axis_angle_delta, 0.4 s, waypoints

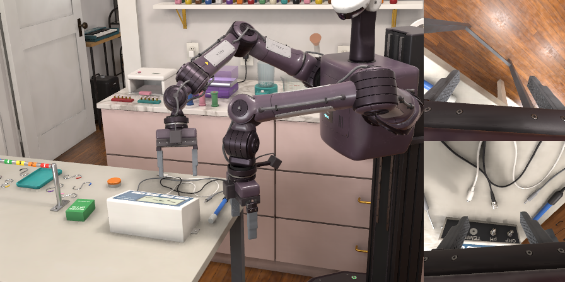R 630 29 78, 12 42 -90, -96 29 0, 82. L 527 276 29, 0 0 -100, 0 100 0, 110. Camera 919 1409 688, -26 -90 -35, -96 29 -4

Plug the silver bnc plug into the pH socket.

right position: 0.3 0.4 -2.3; rotation: 0.67 -0.18 0.72 6.0; gripper: 2.6
left position: 0.0 0.1 0.0; rotation: 0.41 -0.89 0.18 0.1
